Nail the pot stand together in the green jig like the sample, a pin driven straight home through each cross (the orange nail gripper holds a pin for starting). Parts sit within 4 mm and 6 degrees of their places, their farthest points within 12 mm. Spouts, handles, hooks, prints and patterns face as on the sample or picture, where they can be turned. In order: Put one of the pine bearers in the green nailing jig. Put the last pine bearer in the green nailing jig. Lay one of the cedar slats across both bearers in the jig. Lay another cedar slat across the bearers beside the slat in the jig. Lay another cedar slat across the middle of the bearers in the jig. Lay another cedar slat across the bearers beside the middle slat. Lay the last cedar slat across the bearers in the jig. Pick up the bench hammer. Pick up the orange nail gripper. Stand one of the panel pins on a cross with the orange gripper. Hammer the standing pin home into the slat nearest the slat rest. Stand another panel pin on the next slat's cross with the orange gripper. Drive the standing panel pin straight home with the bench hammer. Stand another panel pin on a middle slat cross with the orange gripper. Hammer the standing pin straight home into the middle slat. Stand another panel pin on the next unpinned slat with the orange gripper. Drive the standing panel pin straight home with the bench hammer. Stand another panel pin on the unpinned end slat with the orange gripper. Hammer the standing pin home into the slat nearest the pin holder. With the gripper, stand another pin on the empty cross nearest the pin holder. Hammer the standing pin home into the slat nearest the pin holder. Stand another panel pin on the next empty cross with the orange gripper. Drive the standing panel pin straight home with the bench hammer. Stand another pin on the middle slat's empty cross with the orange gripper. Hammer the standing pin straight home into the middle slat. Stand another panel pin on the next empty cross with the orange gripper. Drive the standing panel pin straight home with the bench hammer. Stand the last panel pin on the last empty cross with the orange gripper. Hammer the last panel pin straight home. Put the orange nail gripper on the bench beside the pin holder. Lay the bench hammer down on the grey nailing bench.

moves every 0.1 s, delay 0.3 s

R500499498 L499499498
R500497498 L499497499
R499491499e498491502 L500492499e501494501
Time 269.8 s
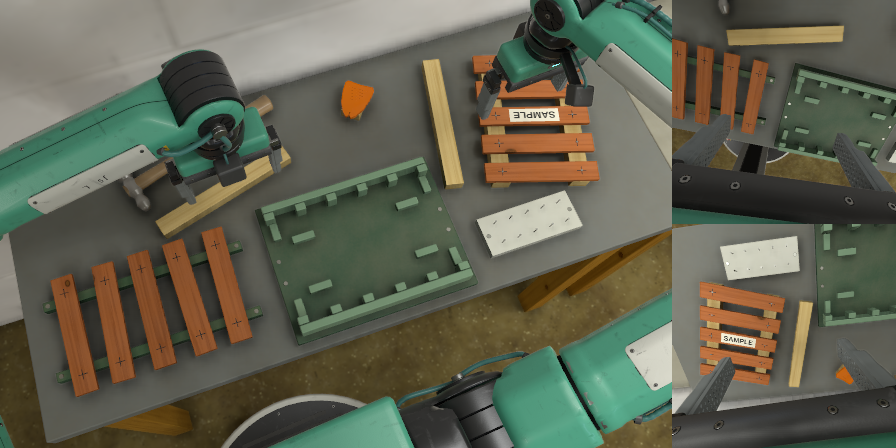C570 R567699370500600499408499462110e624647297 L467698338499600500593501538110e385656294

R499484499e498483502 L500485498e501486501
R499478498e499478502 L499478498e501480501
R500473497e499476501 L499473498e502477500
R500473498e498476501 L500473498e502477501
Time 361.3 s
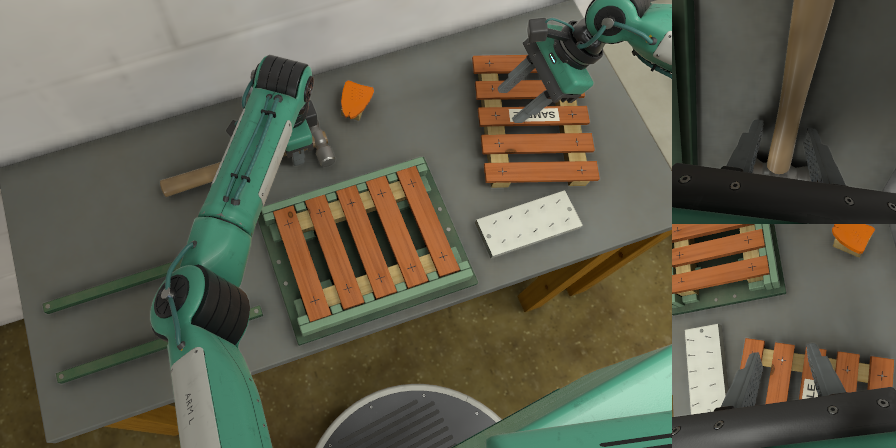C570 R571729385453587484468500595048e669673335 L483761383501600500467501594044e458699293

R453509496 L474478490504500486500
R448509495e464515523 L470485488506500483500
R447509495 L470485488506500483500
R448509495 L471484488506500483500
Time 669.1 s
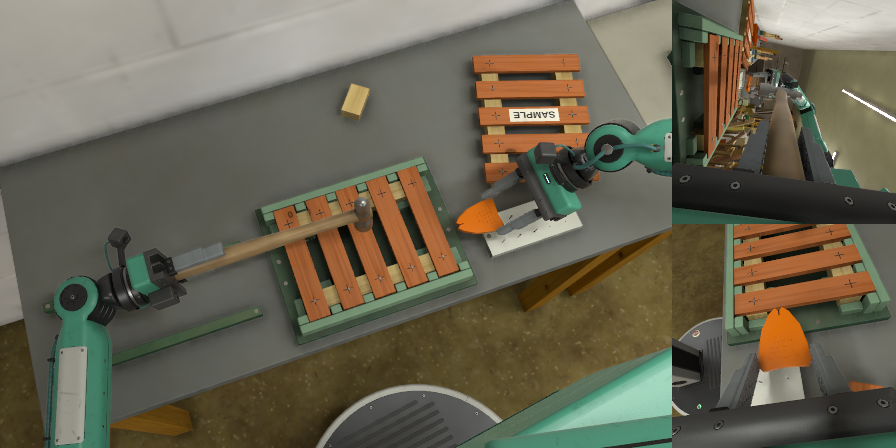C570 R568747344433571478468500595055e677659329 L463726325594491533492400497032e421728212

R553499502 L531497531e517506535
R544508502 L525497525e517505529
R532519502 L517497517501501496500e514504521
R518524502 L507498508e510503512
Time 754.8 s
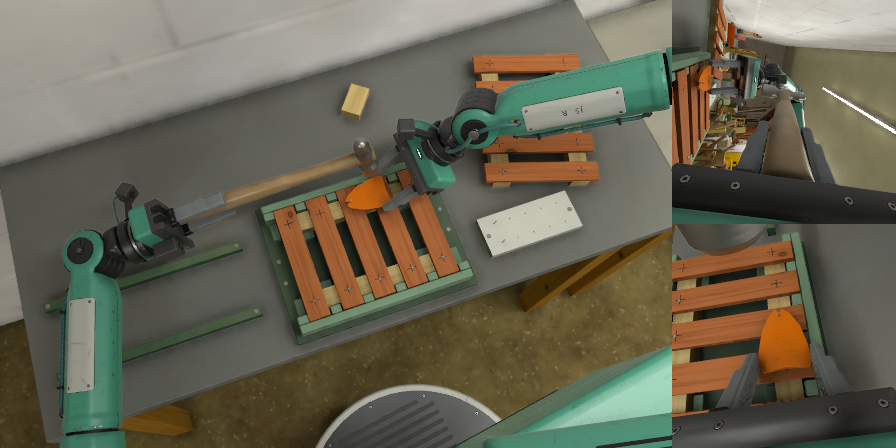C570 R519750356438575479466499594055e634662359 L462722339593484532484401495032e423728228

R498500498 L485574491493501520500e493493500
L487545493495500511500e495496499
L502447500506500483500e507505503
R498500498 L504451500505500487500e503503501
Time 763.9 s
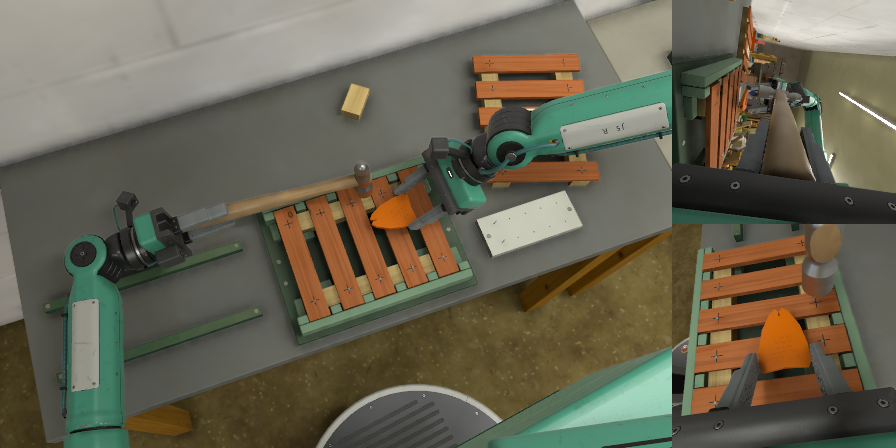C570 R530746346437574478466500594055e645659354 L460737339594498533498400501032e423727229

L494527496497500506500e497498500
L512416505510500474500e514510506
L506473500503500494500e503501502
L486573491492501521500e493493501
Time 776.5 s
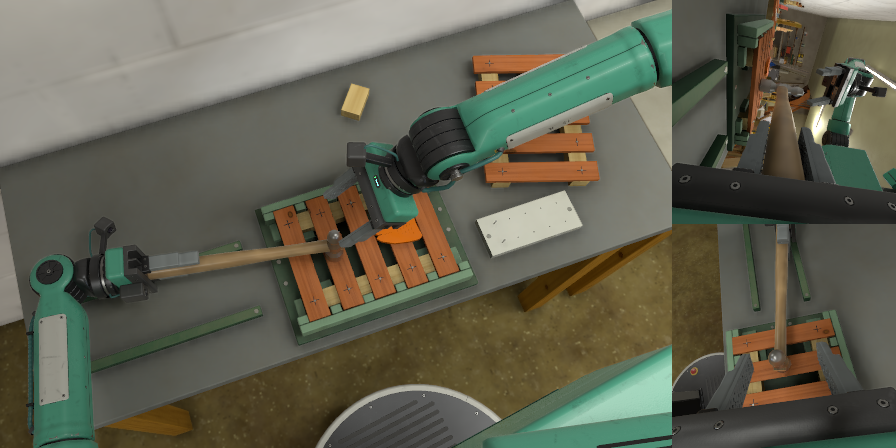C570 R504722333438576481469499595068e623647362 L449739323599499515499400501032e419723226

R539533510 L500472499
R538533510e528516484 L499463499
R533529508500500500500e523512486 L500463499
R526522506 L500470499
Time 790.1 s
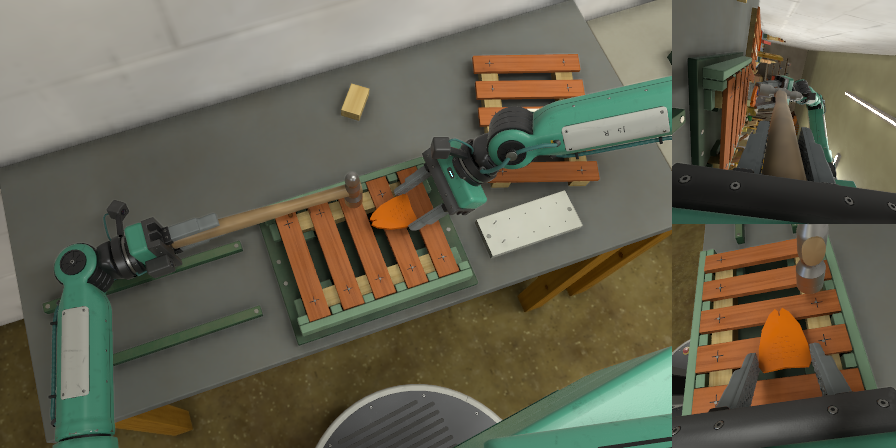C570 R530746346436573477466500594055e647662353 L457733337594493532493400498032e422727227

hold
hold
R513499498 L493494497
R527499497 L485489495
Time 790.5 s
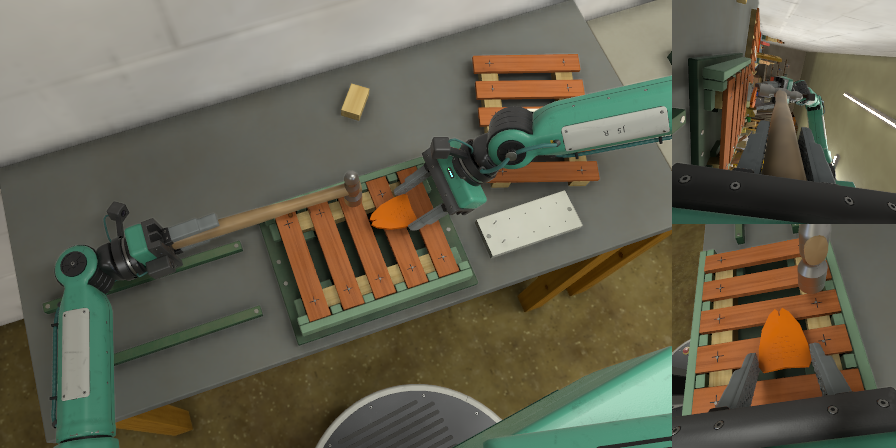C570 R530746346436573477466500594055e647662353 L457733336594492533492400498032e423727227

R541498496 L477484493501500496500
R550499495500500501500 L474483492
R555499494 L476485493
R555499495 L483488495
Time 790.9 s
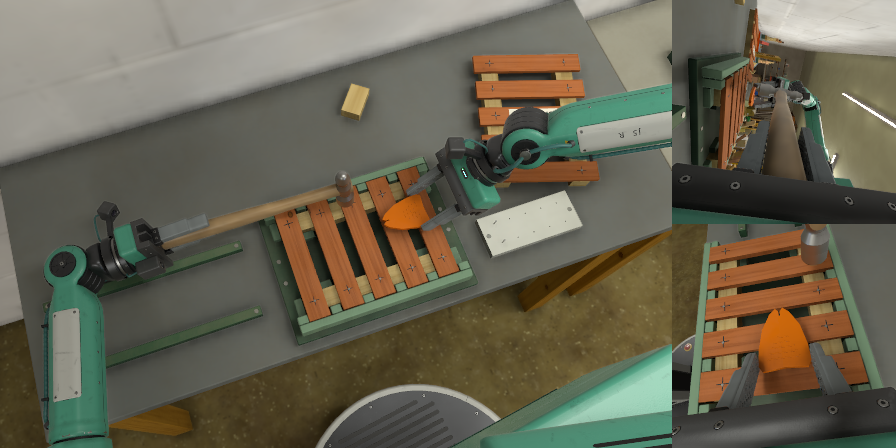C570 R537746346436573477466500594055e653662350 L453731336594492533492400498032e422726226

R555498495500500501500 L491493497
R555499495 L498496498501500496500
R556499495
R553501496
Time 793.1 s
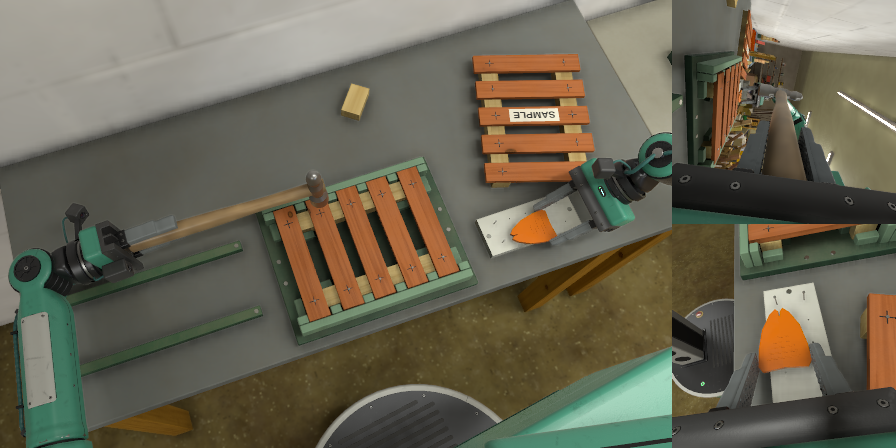C570 R590757343434571477467499594055e686658315 L443726333594490533490400498032e418723226

R483500492502500495500
R487499494
R493499496
hold
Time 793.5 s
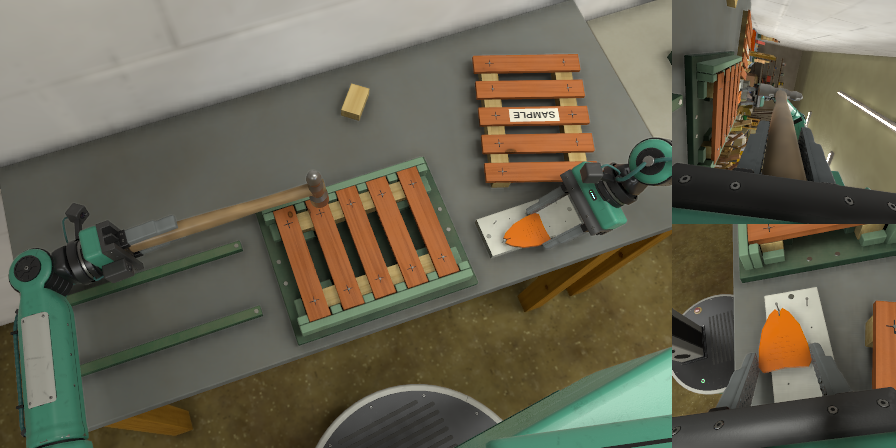C570 R586757341437575478466499594055e686659317 L443726333594490533490400498032e418723226

R495500495499499505500
R496501495498499507500
R498501496498500506500
R500500497499500504500
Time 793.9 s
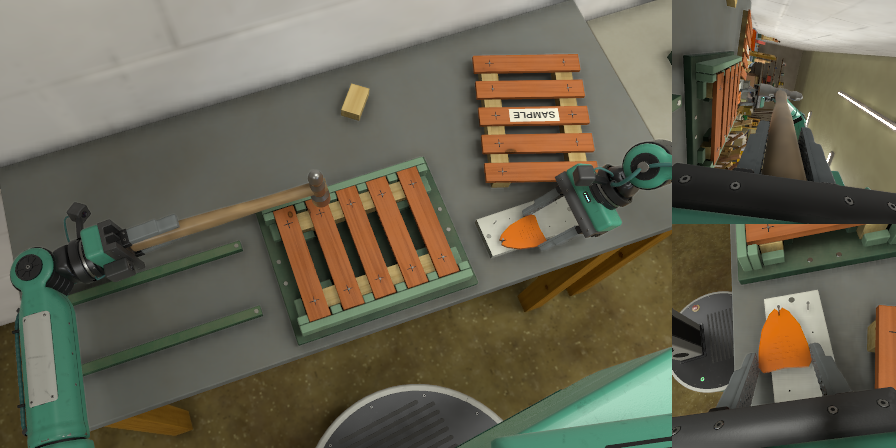C570 R585757341438576479467499594055e685659318 L444726333594490533490400498032e418723226

R500499499
R498499501
R496499501500499500500
R494498499500500499500
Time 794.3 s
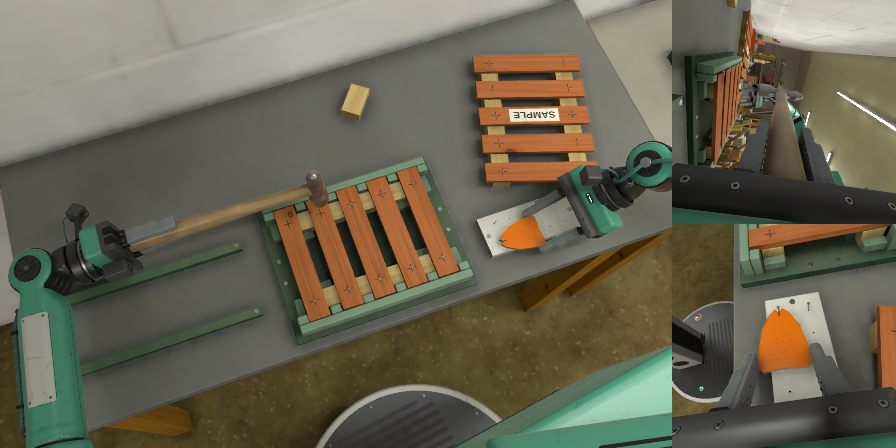C570 R585758341433571478467499594055e685659318 L443726333594490533490400498032e418723226

R494498497
R496498495
R499499495500501502500
R501499497500500503500
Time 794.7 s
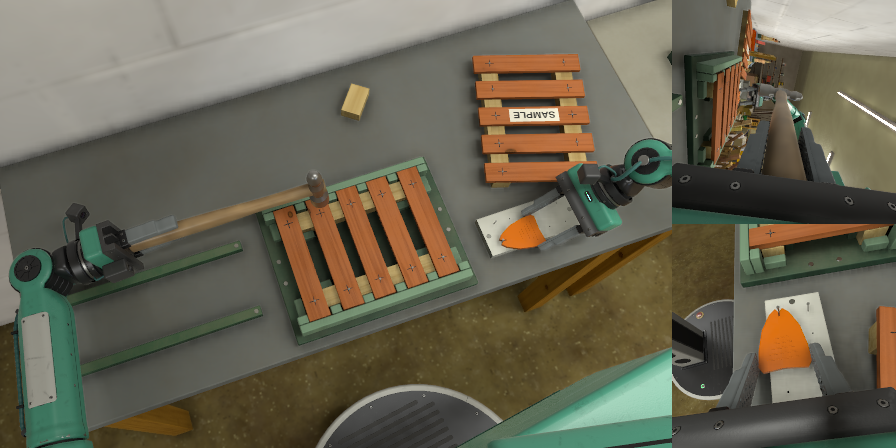C570 R585758341435572477466500594055e684660318 L443726333594490533490400498032e418723226

R502499498
R502500500
R502500500
R501499500
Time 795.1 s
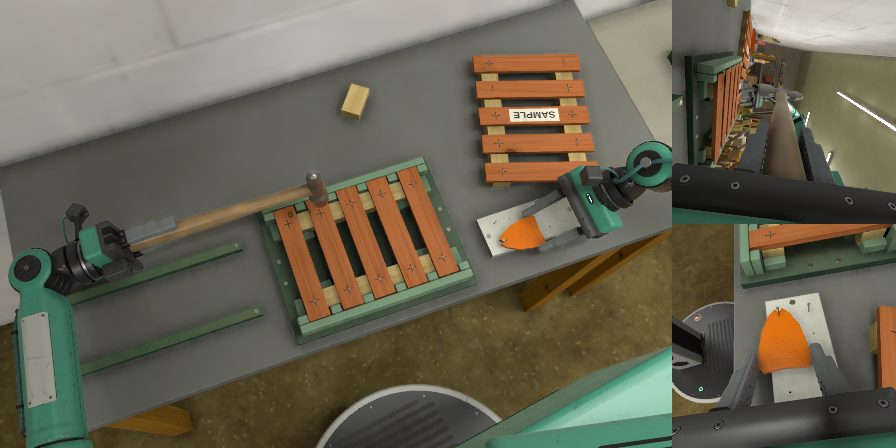C570 R585758341433571478467498594055e685659317 L443726333594490533490400498032e418723226

hold
hold
hold
hold
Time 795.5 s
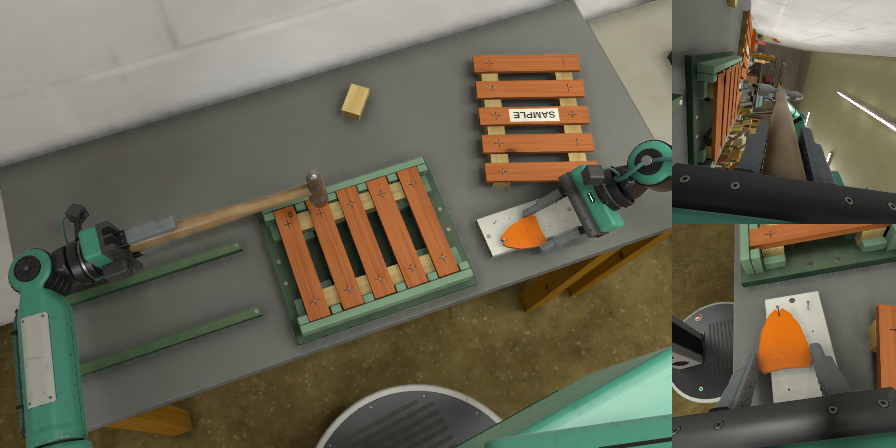C570 R586758341433570477467499594055e685660317 L443726333594490533490400498032e418723226

R501497499501500496500
R500495499502500493500
R495496497502500494500
R490499495
R492499496
R496500497500500501500
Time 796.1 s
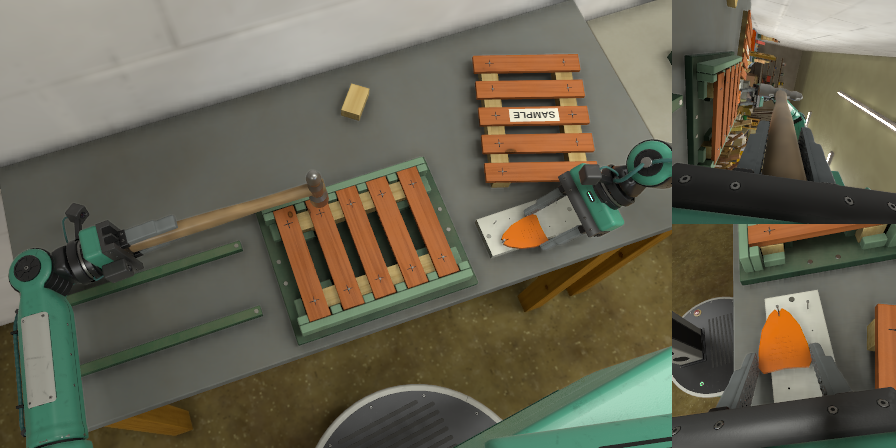C570 R586757341436574478466499594055e685659317 L443726333594490533490400498032e418723226

R500500497499499504500
R502501497498500506500
R504501498498500505500
R506500500499499503500
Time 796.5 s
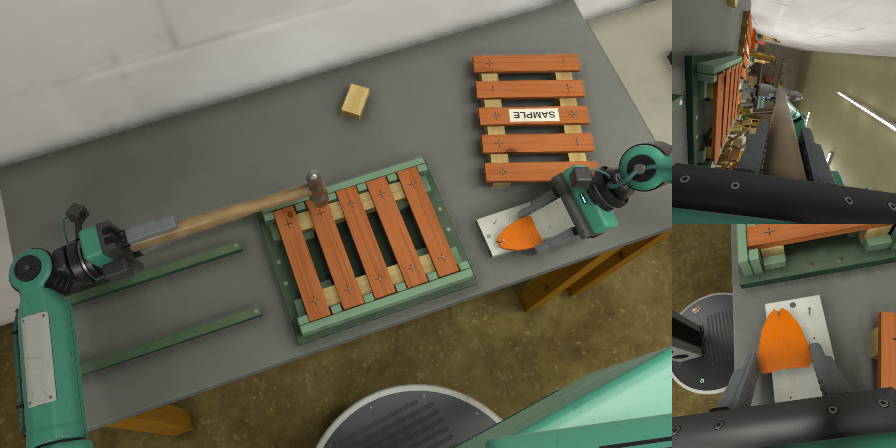C570 R584757340438576479467499594055e685660318 L443726333594490533490400498032e418723226

R504500501
R501500502
R497499500500500499500
R495498499
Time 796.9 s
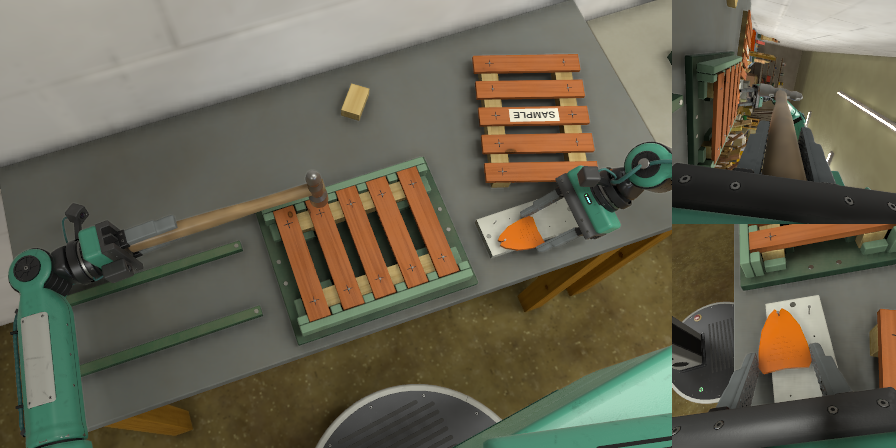C570 R585758341433571478467498594055e685660318 L443726333594490533490401498032e418723226

R496498497
R497499495
R500499496
R502499497499500502500
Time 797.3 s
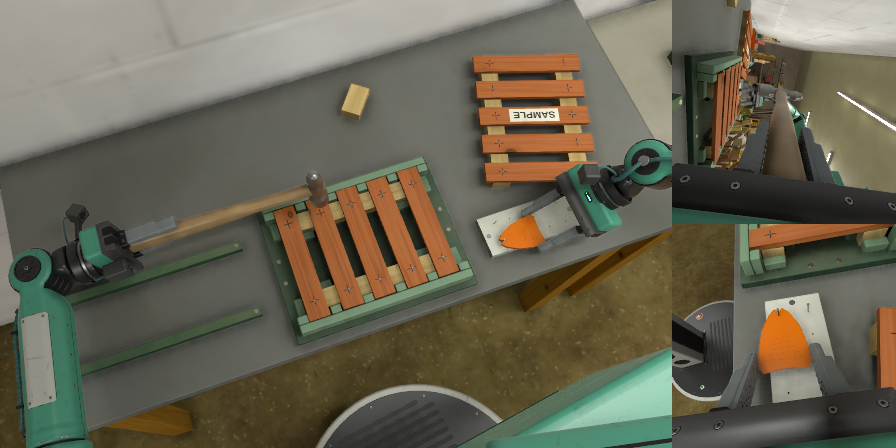C570 R585758341434572477466499594055e685660318 L443726333594490533490400498032e418723226

R501499500
R499499501
R497499500501499499500
R495499499
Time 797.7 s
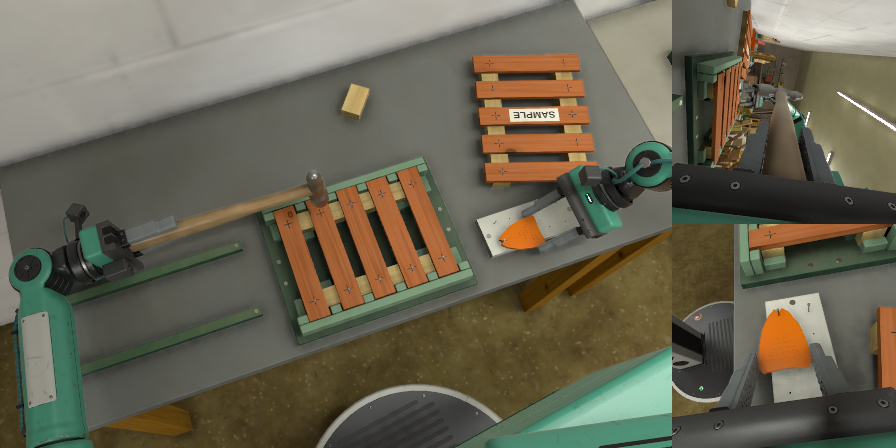C570 R585758341433571477467499594055e685660318 L443726333594490533490400498032e418723226

R496498497501501499500
R497499495
R500499496500500501500
R502500497499499502500
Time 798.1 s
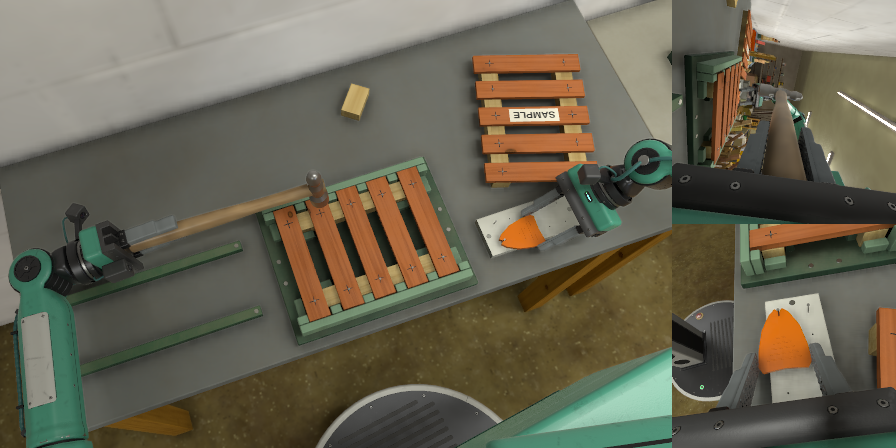C570 R585758341434571476466499594055e685660318 L443726333594490533490400498032e418723226

R503500499
R503499500
R502499500500500500500
hold
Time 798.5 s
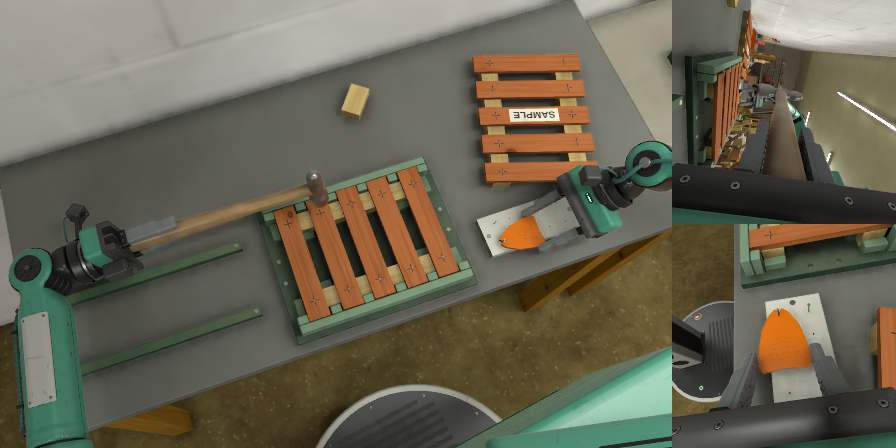C570 R585758341433571477466499594055e685660318 L443726333594490533490400498032e418723226

hold
hold
R500497499
R500492499
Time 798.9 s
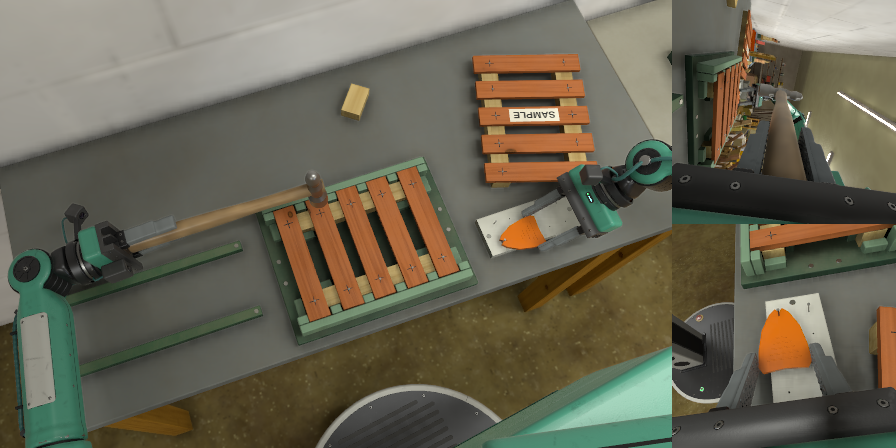C570 R585758341433570477466499594055e685660318 L443726333594490533490401498032e418723226

R500485499
R500476499
R496471500
R480478503
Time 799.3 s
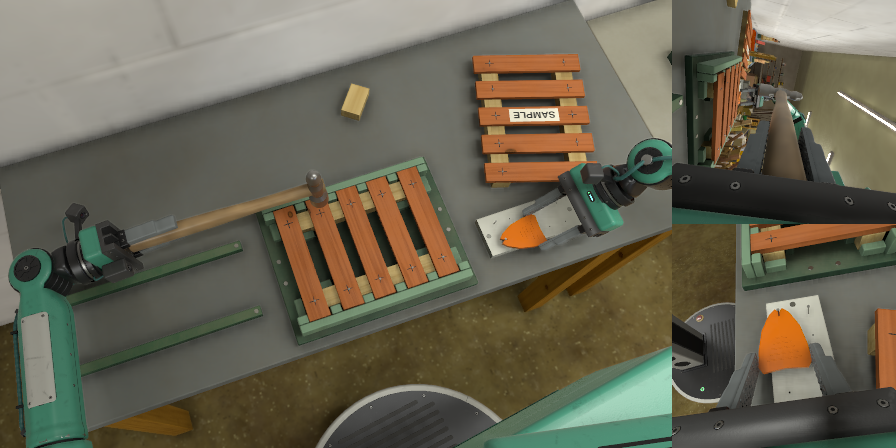C570 R585756341433570477466499594055e685659317 L443726333594490533490400498032e418723226

R463487507
R452495509
R448498510
R448499509
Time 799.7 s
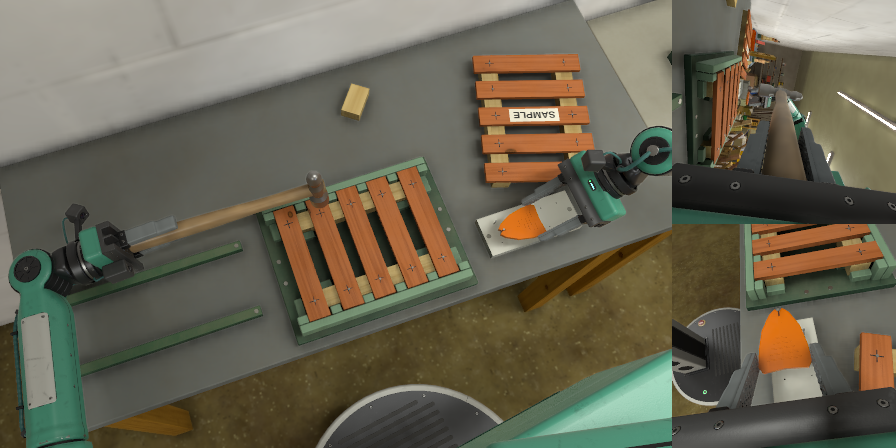C570 R580747342433571477466499594055e687658315 L443726333594490533490400498032e418723226

R448498508e464510539
R448498509e460507539
R448499510
R448500509
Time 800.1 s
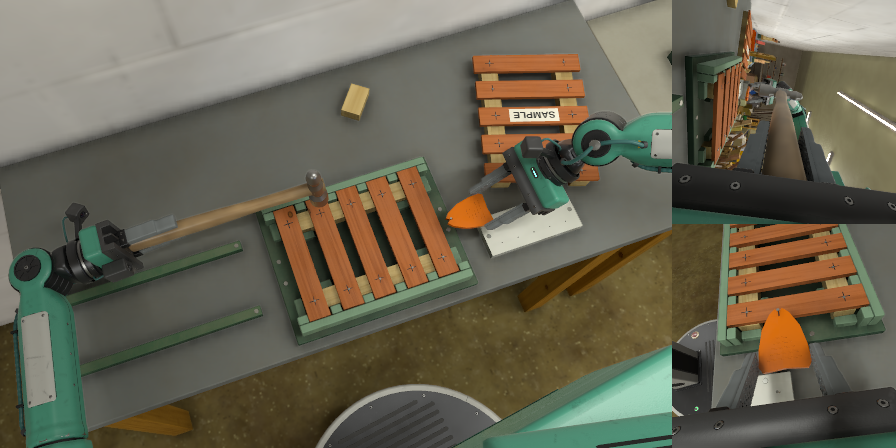C570 R558746347433571476466499594055e675664330 L443726333594490533490400498032e418723226

R448499509
R450498509
R453498508e456505523
R463499506e462502518
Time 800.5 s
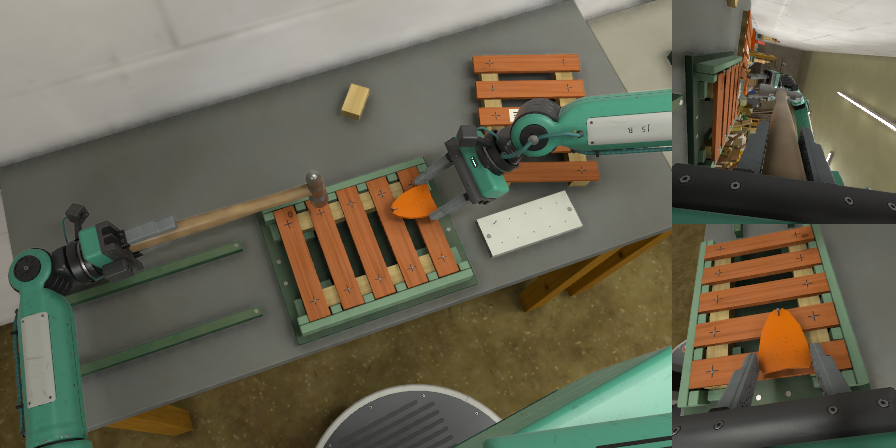C570 R535746351433571476466499594055e657667346 L443726333594490533490400498032e418723226

R474499504
R488499502
R497498500
hold
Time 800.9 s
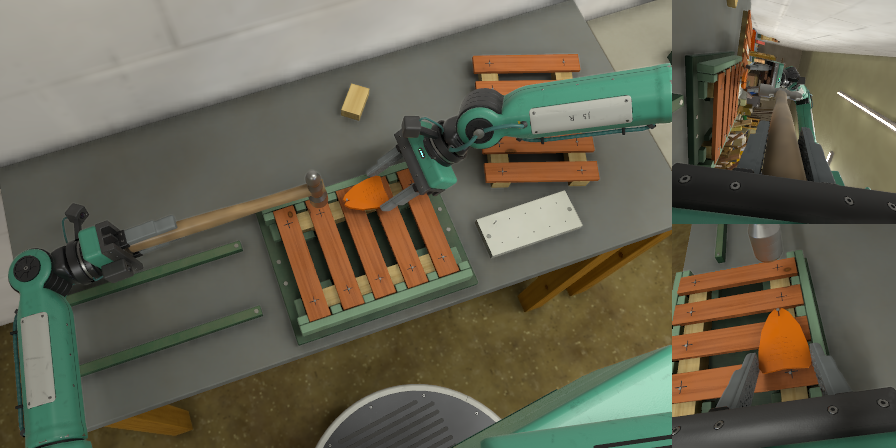C570 R517746355434571477466499594055e640669356 L443726333594490533490401498032e418723225

hold
R500499499
hold
R496499497500499499500 L501498499501500498500
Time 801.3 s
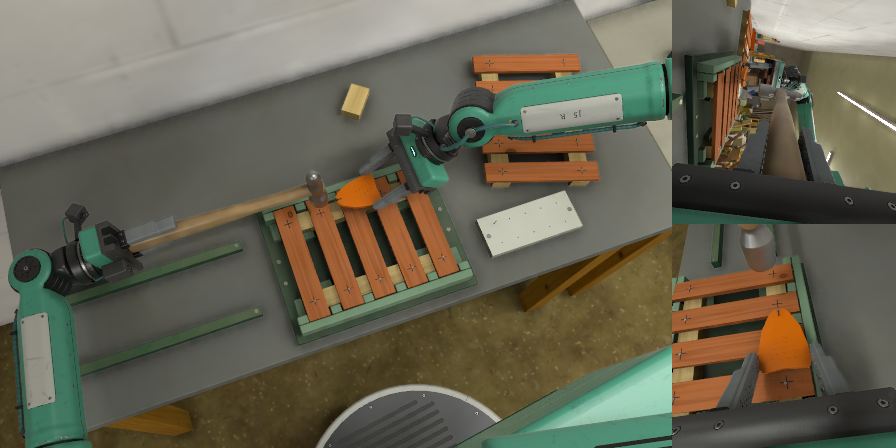C570 R515746355433571477466499594055e637669357 L443726333594490533490401498032e418723225

R489500494501499498500 L502501499
R483501492502500497500 L502502499501500498500
R482501492502501496500
R487502493501500497500
R494504495501500498500
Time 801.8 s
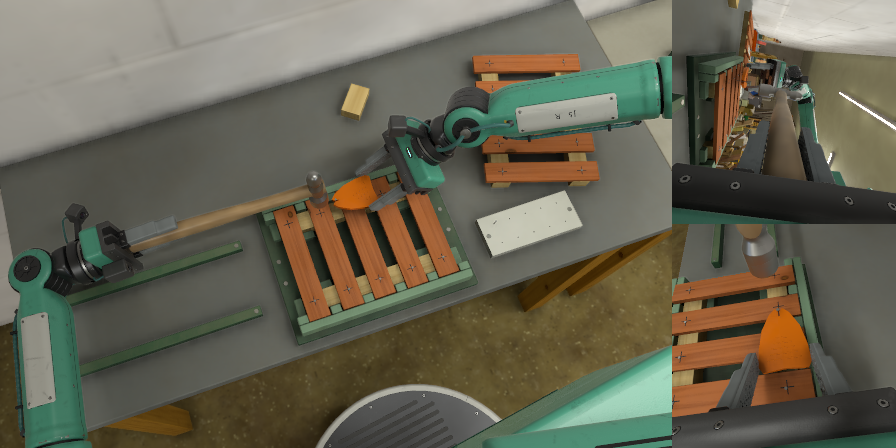C570 R513746354435572476465499594055e634669358 L443727333594491533491400498032e418723225

R499504498
R501501499
hold
R501500499500500500500
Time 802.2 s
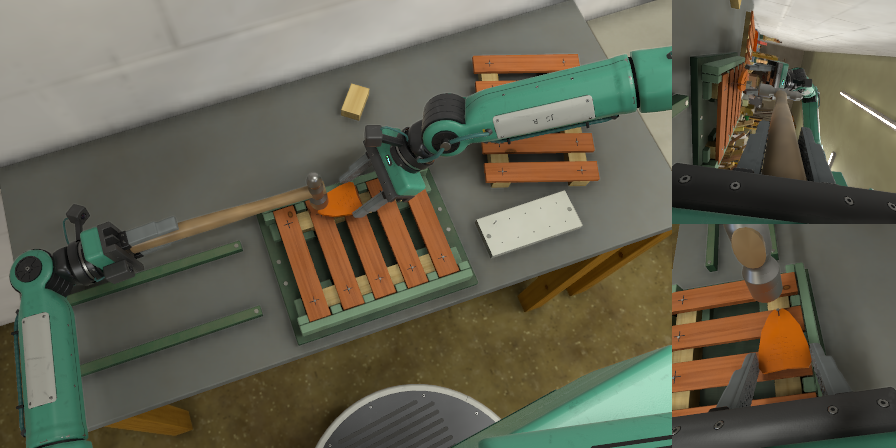C570 R507748352438575478466499594055e626667361 L443728333594491533491400498032e418724225

hold
hold
hold
hold
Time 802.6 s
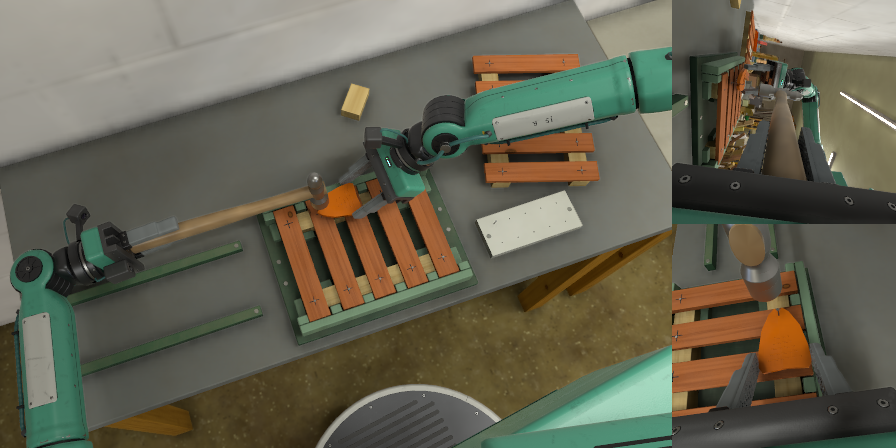C570 R507748352437575478466499594055e626667361 L443727333594491533491400498032e418724225

L502497499
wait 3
L508477502503500491500
L516458505505500485500
L518448506506500482500
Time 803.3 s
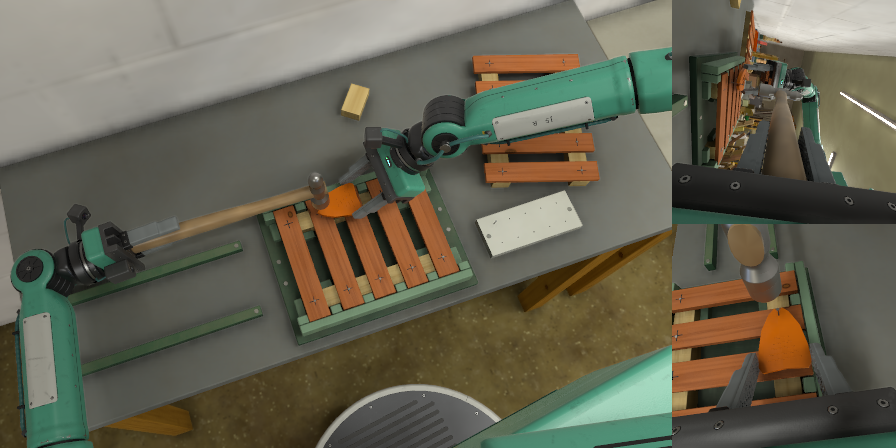C570 R507749352437575478466499594055e626667361 L444727333594491533491400498032e418724225

L514463504504501487500e512508509
L498527499498501507500e503501505
L482595493491500528500e493493502
L482582492491499523500e493493500
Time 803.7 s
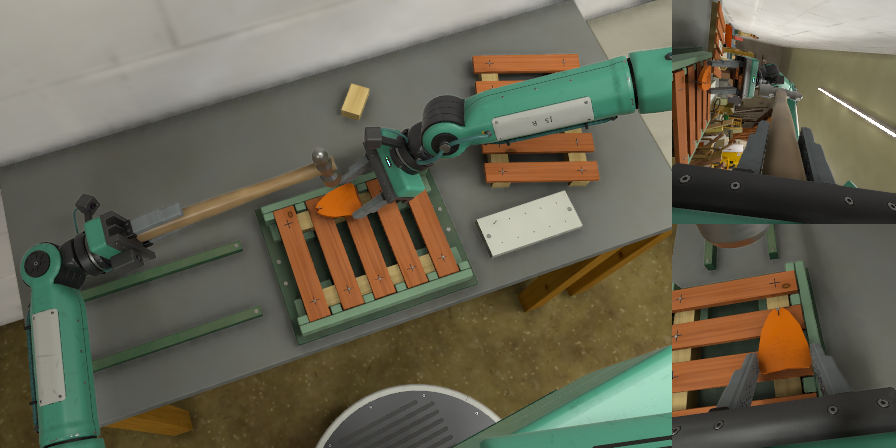C570 R507749352438575478466499594055e626667361 L449714335591476532477403493032e422727226

L507461501505500486500e508506503
L519420505508500477500e511510503
L500502498500501503500e499498504
L484576491492501520500e494493502
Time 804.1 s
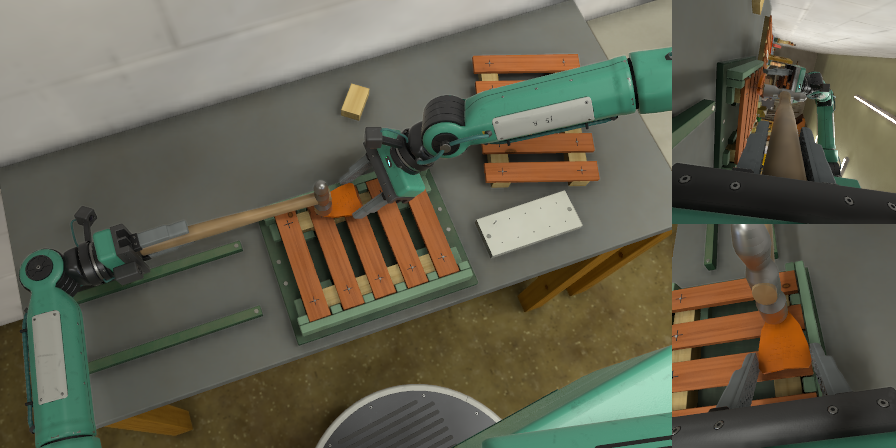C570 R507749352438575478466499594055e626667361 L444736334594497533497400500032e421725227

R498500499500500499500 L491513495498500502500e499498501
L505441502506500482500e507505503
L502462499504500490500e502501501
L493510494500500501500e499499502
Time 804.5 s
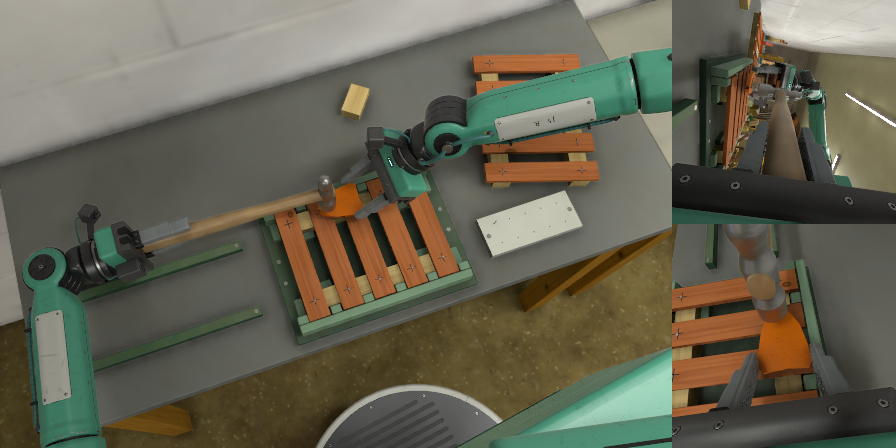C570 R508749352438575478466499594055e626667361 L445735334595499532498400501032e420725227

L492516496499500503500e499498502
Le502501504
L501496499e504503504
L502497499e504503503
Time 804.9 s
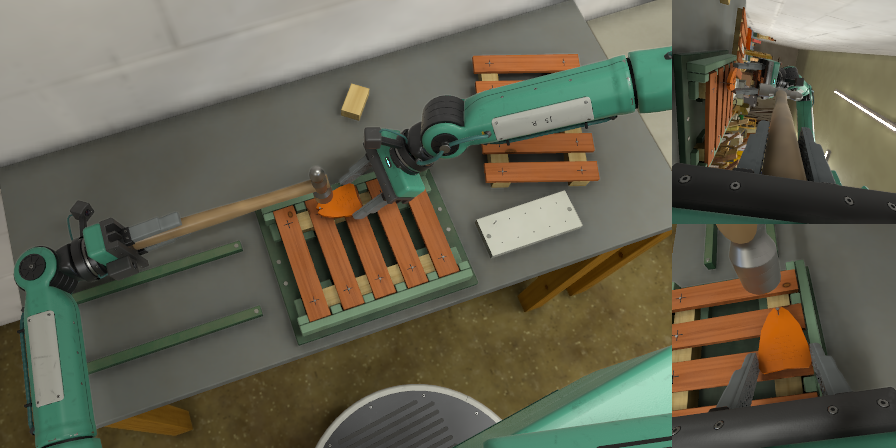C570 R507749352438575478466499594055e625667361 L445726333594490532491400498032e420725226

Le504502504
hold
R501499498
R502499498
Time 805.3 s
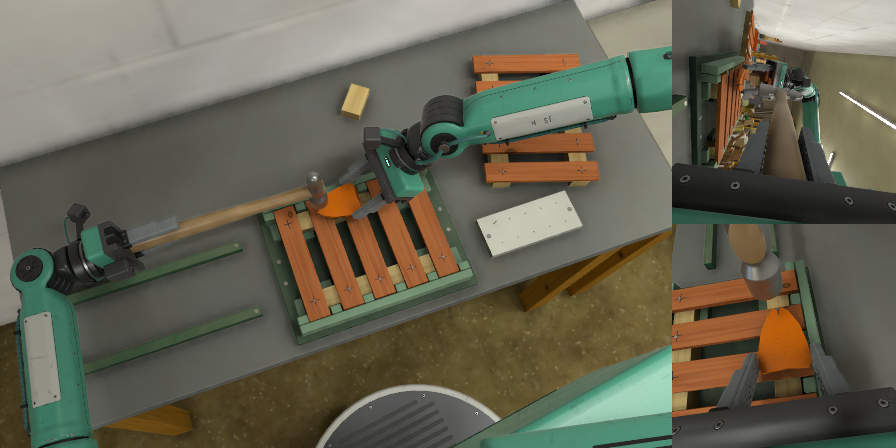C570 R507749352438575478466499594055e625667361 L443727333594491532491400498032e420725226

hold
hold
hold
L510477501503500491500
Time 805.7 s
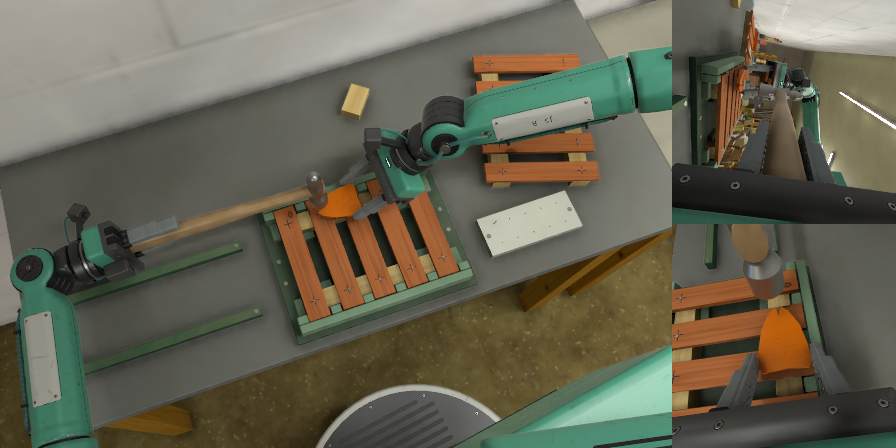C570 R507749352438576478466499594055e626667361 L443727333594491532491400498032e420725226

L518458503505500485500
L520449503506500483500
L514466502504500488500
L495546498496500512500
L480608493489501531500
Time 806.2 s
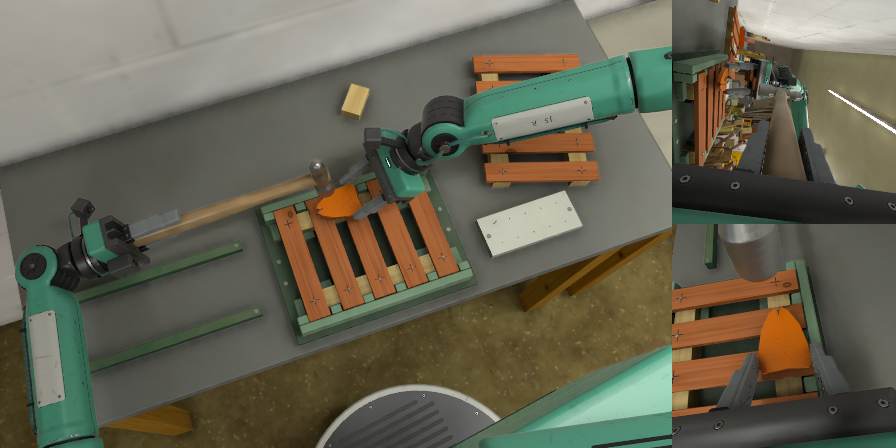C570 R507749352438576478466499594055e626667361 L447719334593482532482402495032e422727226

L493527496497500507500e494494501
R499499499501500499500 L514414504510500473500e509506503
L507472500503500494500e500500501
L486575491492501521500e492493502
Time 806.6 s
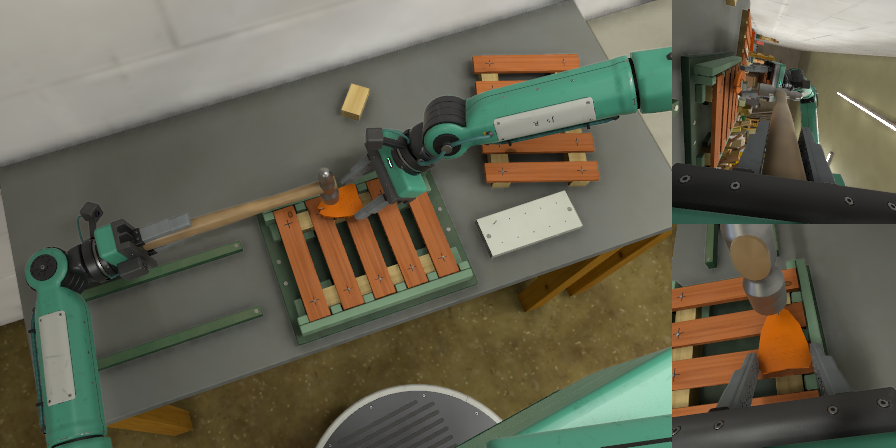C570 R508749352438576478466499594055e626667361 L447735334594499533498400501032e422727227

R500500499500500499500 L487544494495500512500e494495500
R498499499 L503447501506500483500e506504503
L506451500505500488500e503502501
L493500494501501499500e500499502
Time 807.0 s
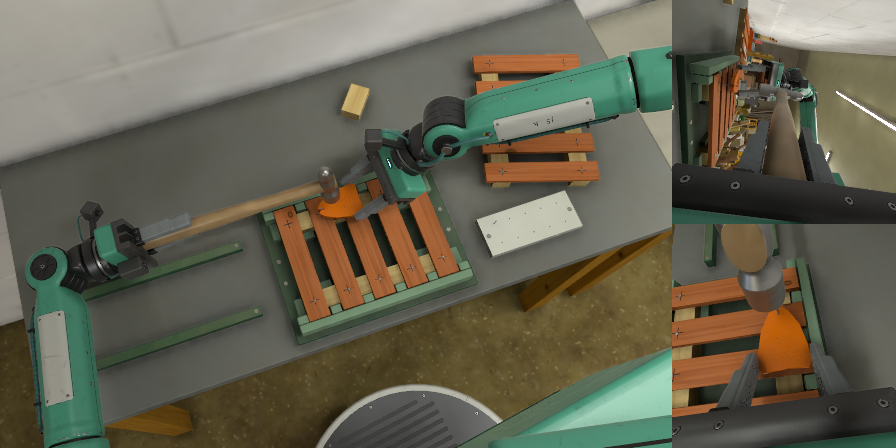C570 R508749352439576479466498594055e625666361 L447734334594498533497400501032e421726226

L490520495498500504500e498498502
Le502501503
hold
hold
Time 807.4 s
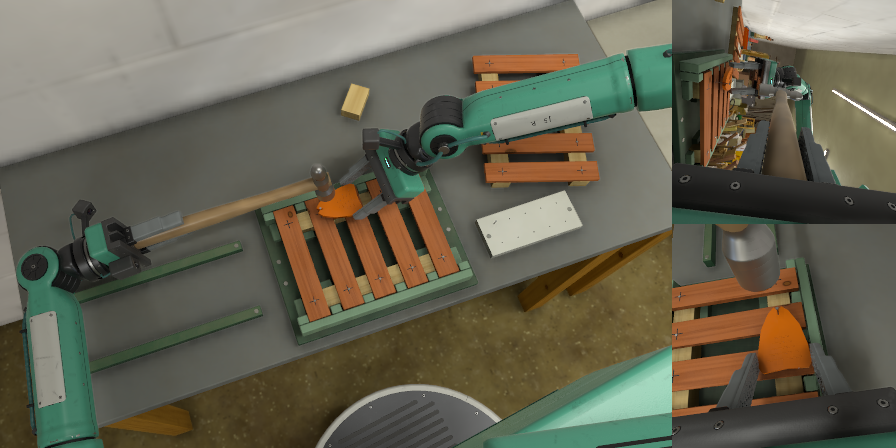C570 R507749352439577479466499594055e624666361 L445725333594489532490401497032e420726226

hold
hold
hold
L509478501503500491500
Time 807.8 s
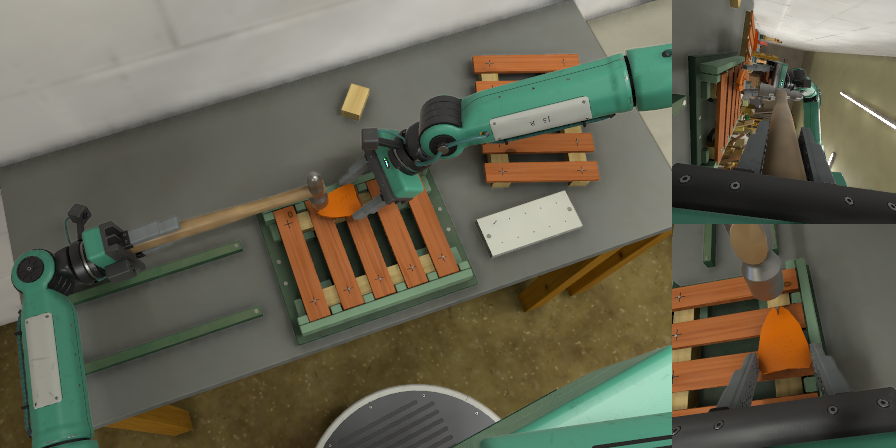C570 R507749352440577479466499594055e624666361 L444727333594491533492400498032e420725226

L518458504505500485500
L520448504506501482500
L514465503505501488500
L495546498496500513500
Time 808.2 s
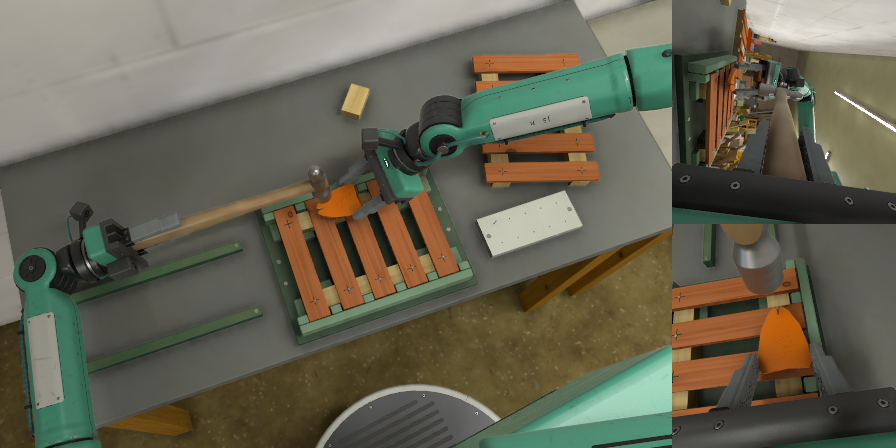C570 R507749352440577479466499594055e625666361 L446722334593485533485401496032e421726226

L479609492489500532500e484485499
R499500499500500499500 L492528496497500507500e493494499
L514414503510500473500e512509505
L509470501503500494500e503502502
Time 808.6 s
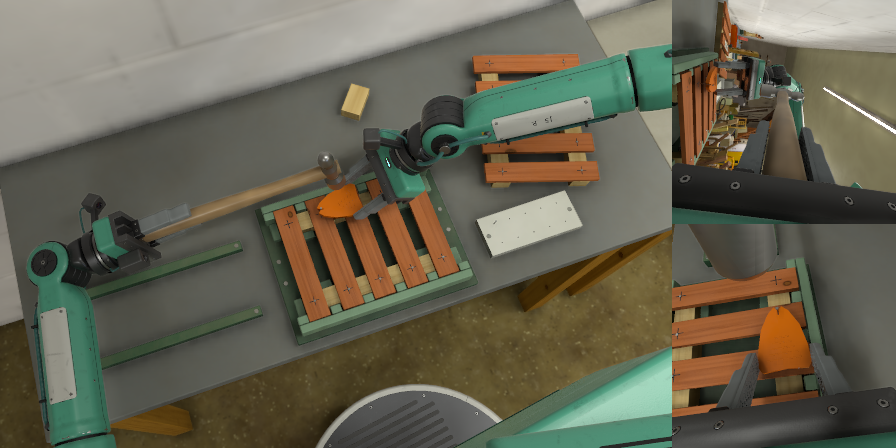C570 R507749352439577479466499594055e625666361 L448727335594490533490401498032e424728227

R503499499501500499500 L486573492492501521500e493492503
L487543494495500512500e494495500
R498499499 L502445500506500483500e506505502
R500499499500500499500 L505450500504500487500e503503500
